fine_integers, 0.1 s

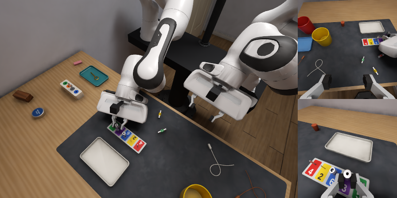R 752 80 60, 78 37 -51, 43 -90 0, 11. L 560 300 189, 71 0 -71, 0 -100 0, 60. Camera 868 314 600, -45 -35 -82, -66 75 4
75178,7998,6027,-24977,-5564,-14137,1107,56040,29968,18912,-29008,47,-12003,6017

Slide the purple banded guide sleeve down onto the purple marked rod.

75165,7940,5508,-24969,-5569,-14141,0,56042,29981,18910,-29008,47,-12005,6017
